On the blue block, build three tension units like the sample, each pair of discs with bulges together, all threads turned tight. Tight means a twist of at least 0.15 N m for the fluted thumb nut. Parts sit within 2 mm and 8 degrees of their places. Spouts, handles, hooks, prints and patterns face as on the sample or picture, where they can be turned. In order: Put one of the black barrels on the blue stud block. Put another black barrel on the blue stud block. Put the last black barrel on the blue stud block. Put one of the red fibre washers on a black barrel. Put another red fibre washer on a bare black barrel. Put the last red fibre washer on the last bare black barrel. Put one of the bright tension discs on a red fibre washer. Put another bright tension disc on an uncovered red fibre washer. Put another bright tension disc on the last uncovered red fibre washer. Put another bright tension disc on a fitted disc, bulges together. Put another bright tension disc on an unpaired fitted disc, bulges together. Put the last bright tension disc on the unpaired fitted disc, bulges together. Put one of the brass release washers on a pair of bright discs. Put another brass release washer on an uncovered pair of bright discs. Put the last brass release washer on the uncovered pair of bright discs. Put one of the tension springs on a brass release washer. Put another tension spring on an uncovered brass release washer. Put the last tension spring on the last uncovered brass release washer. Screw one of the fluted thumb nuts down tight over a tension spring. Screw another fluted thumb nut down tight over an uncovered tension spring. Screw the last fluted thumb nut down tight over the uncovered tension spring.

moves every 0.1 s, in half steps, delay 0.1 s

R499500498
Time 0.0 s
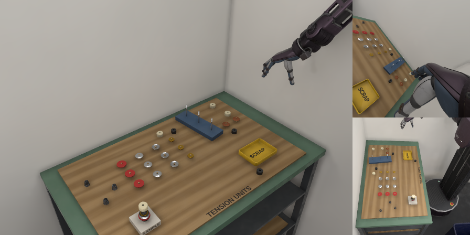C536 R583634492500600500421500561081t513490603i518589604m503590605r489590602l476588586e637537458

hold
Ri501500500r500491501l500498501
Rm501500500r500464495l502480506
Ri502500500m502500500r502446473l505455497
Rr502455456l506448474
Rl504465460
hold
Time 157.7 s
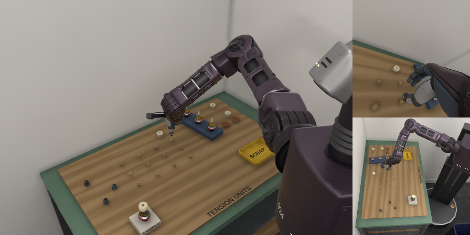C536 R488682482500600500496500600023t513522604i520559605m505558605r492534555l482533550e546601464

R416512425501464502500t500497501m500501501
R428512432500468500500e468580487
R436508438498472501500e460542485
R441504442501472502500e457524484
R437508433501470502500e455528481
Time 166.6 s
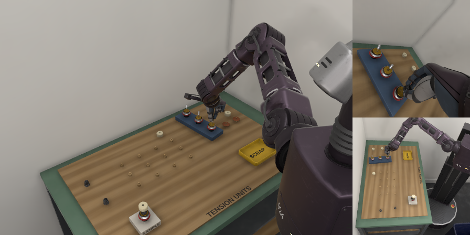C536 R531685507500600500544500590009t513528605i519551606m505549606r491536547l481535543e560590463

R499524498
R499528498
R499524498t499508497i500495498m500496498
Rt500503499i500498499m500499499
Rt500499500i500501500m500501500
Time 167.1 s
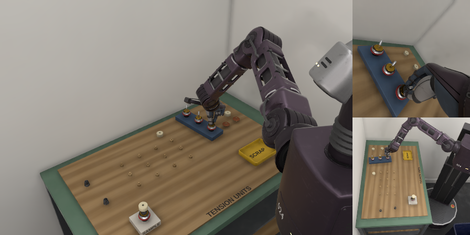C536 R530689507500600500544500590009t512528605i520551605m505549606r492536547l481535543e558593464

Rt501497500i500504500m500503500
R499494498t500495500i500506500m500505500
R499478498500494500500t500492500i500508500m500510500r500500502l501498502
R498460497500488500500t500495500i500505500m500507500r500498505l500499502
R494446490500482500500i500502500r500497504l501498505
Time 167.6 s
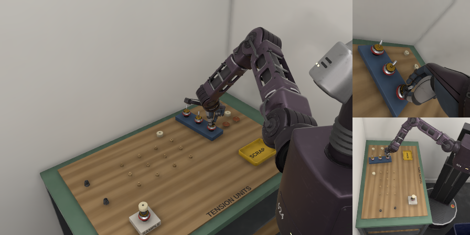C536 R530689507500600500543500590020t512523605i520557605m505555606r492536547l481535543e559592464

R484444482500480500500r500498505l500499503
R463462462500474500500i500499500r500501503
R442488444500470500500r500501503l500500501
R424504430500466500500m501499500r500500502l501500502
R417510422500464500500
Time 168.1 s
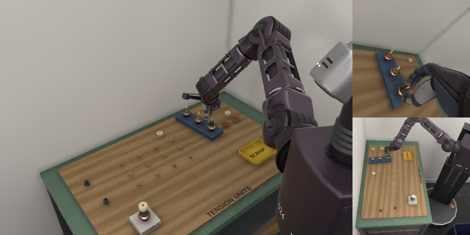C536 R524679500500600500524500597026t513520605i520558605m505559606r492535554l482533547e562585462

R415510419500462500500
R415510416500462500500l500500501
R414510417500462500500l500500501
R415510419498462501500
R415510419498462501500
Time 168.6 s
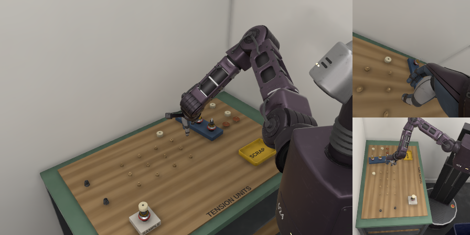C536 R503681480501600501492499600025t513520605i520558605m506558606r492534555l482533550e556593464

R416510420500464500500
R415510419500464500500
R415510419501462502500
R414510417499462503500
R416510418498462501500
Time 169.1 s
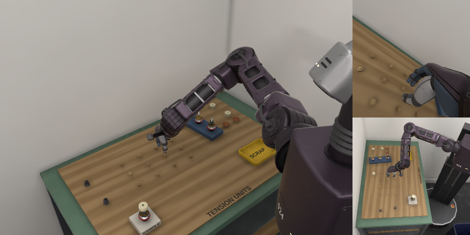C536 R481684460501600500460500592025t513520605i520558605m506558606r492534555l482533550e546610465

R416508420500464500500
R415508419501462502500e443568472
R415510419501464502500
R417510419500464500500
R417510419500462500500
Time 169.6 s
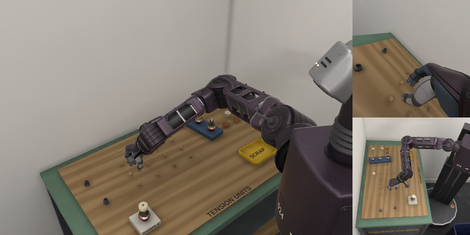C536 R460686440500600501433500574025t513520605i520558605m506558606r492534555l482533550e532629459

R418510421499462503500
R428518429499466503500
R442526444498470501500
R464530464500474500500
R484528482501480502500
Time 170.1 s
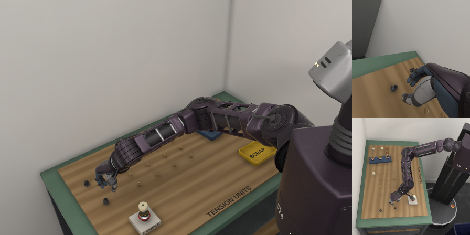C536 R441691422500600500413500550025t513520605i520558605m506558606r492534555l482533550e518640447

R498516492
R502506499498496501500
hold
hold
hold
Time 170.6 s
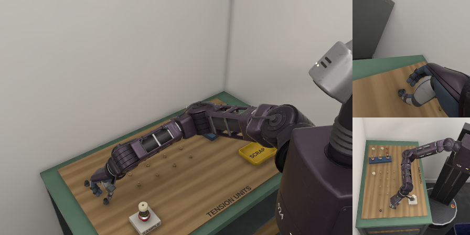C536 R438695419500600500409500542025t513520605i520558605m506558606r492534555l482533550e517642446

hold
hold
R503498498
hold
R503498498
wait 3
R502508499
R502518499
R502526499
R499526498
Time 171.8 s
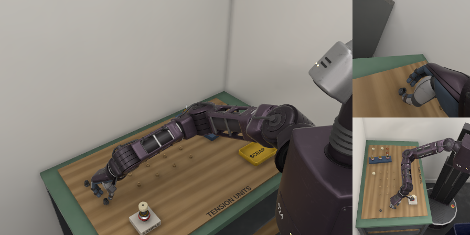C536 R439696420500600500409500542025t513520605i520558605m506558606r492534555l482533550e518643446

R500524500
R502518499t500505500i500495500m500494500
R503510498
R501504497t500505500i500495500m500494500
R501502497t500504500i500495500m500494500
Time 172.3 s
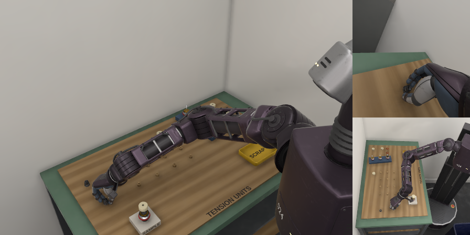C536 R439702420500600500409500542018t513523605i520555605m506554606r492534555l482533550e518645445

Rt500504500i500495500m500494500
Rt500505500i500495500m500494500
Rt500502500i500499500m499498499
Rt500507498i499498499m499497498l500500499
Rt501512496i499496498m499495497r500500497l500500498
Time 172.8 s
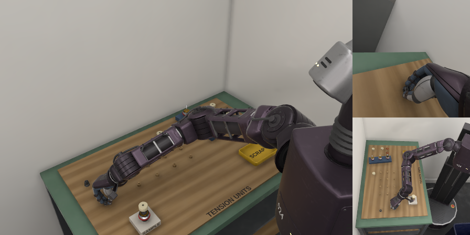C536 R439702420500600500409500542011t513526605i520550606m506548606r492534555l482533550e518645444

Ri499495498l501500498
Rt501512496i499493498m500494497l501500498
Rt500511497m500493497r500500498l501501498
R502490499500502500500t500507498i499495499m500495498r500500498l500500498
R503472501500506500500r500500498l500500498
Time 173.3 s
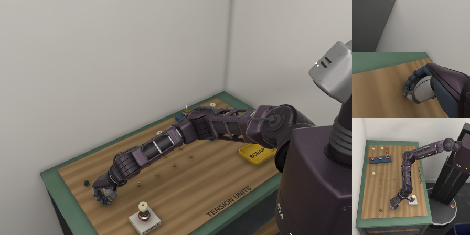C536 R439702420500600500409500542009t513528604i520550605m505548606r492534552l483533547e518645444

R514456515500512500500t500508498r500500498l500500498e508474521
R535452537500518500500r500501498e526462538
R556460564500522500500
R568470580500524500500
R573480589500524500500t500510497i499495498r500501499l500501499
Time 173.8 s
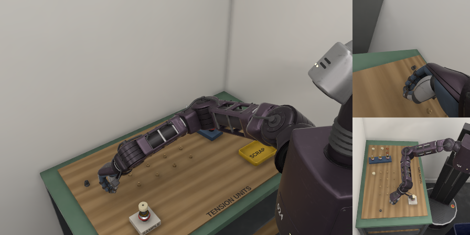C536 R444693427500600500415500552009t513527605i520550606m505548606r492535549l482533545e522638451

R575484588500524500500t500512496m500495498r500501498
R576484589502526499500t500510497
R574482590502526499500t500508498i499496499m500496499l500501499
R574484590500524500500m500495498
R574484590499524498500r499500500
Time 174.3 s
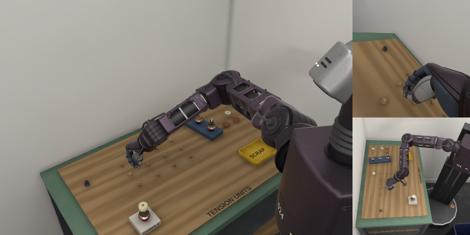C536 R463689450499600500428500569009t513527605i520550605m505548606r492536548l482534544e538623462

R576484589499526498500l500500501
R573482589502526499500
R574484590502526499500
R574484590502524499500
R574484590500524500500
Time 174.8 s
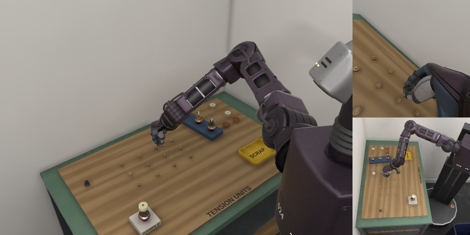C536 R483685476500600500447500585009t513527605i520550606m506548606r491536548l482535544e551599465

R574482590500526500500e531452493
R573484589500526500500e526464493
R573484589502526499500t500510497i499495498e522470494
R574484590502524499500
R574484590502524499500
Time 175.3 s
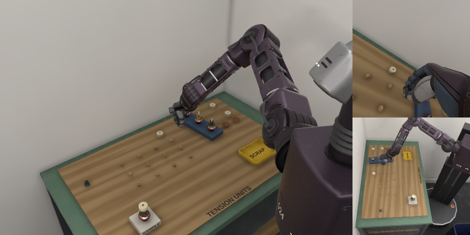C536 R500681497499600500464500593009t513527605i520550606m506548606r491536548l482535544e557590464

R570488584502524499500l500500499
R562492574500524500500t501511497
R546502556500520500500
R528512534502516499500r500501499
R514516515502512499500i499494498
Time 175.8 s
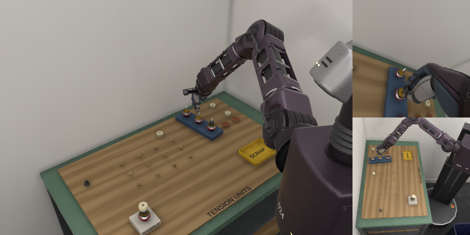C536 R517679517499600500484500599009t513527605i520550605m506548606r491536548l481535543e558588463

hold
hold
Rt500508498i499496499m499496498
Rr500500501
hold
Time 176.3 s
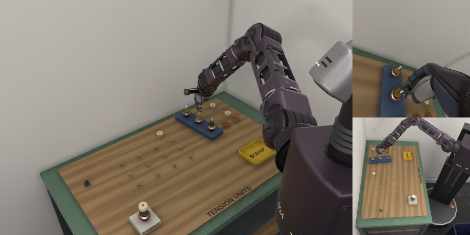C536 R519681520499600500489500599009t513527605i520550605m506548606r491536547l481535543e557590463

Rr500499501l501500501
R498500497
hold
R498500497
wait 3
Rt500511497i499494498m500495498
R499502498t500512496r500501499l500500499
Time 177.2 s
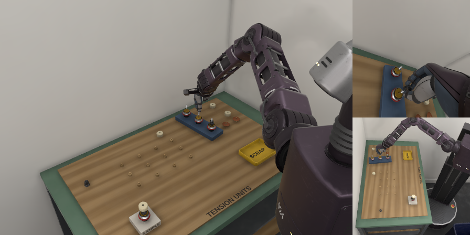C536 R518681520500600500489500599009t513527605i520550606m505548606r491535548l482535544e557590463

R499504498
R501508497
R501510497
R501510497
R499508498
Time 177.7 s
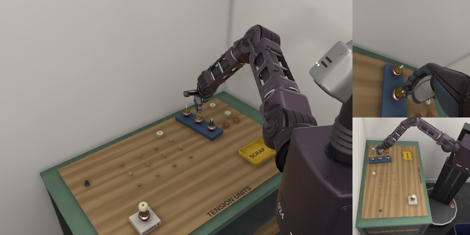C536 R518683520500600500489500599008t512528604i520550606m505548606r491536547l482535543e557591464

hold
hold
hold
R500512496
R500524496
R501528497
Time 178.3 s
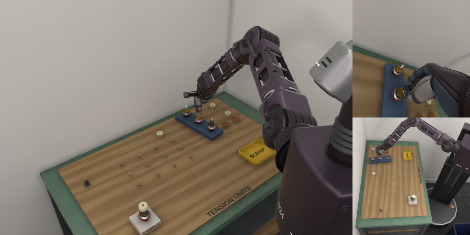C536 R518685520500600500489500599008t512528604i520550606m505548606r491536547l482535543e556593464

R499522498t501508498i499495498m500495498
R501514497t500503499i500498499m500498499
R501502497t500499500i500501500m500501500
Rt500497500i500504500m500504500
R498492497t500496500i500506500m500506500
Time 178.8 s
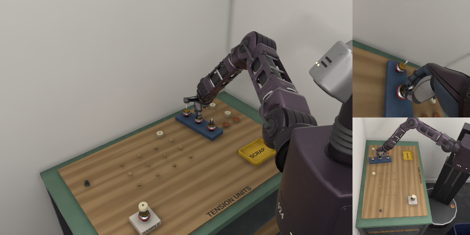C536 R518690520500600500489500599010t512526605i521550605m505549606r491536547l482535543e555596465

R499478498500496500500t500492500i500509500m500511499r500499503l500499503
R500462496500492500500t500495500i500506500m500508499
R494448490500490500500t500498500m500504500r500499504l501498505
R481444481500488500500i499500500l500500503
R457464465500484500500m500499500r500498503
